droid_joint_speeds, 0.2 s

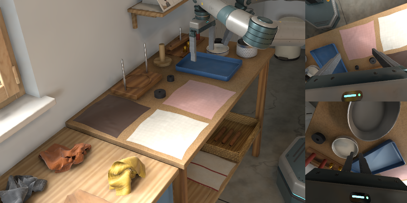R joints 87 11 -84 87 -104 75 -152, 676 108 82, 24 30 -92, -75 66 2, 23. L joints 137 69 -125 95 106 -98 23, 529 533 228, 0 0 -100, 0 100 0, 128. Torso joints 599. Base. Camera -382 1825 990, 59 -60 -54, -75 -66 -7

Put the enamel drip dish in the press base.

[-0.17, -0.06, -0.10, -0.12, -0.16, -0.22, -0.17, 0.82, 0.00, 0.00, 0.00, 0.00, 0.00, 0.00, 0.00, 0.00, 0.000, 0.000, 0.000, 0.00]
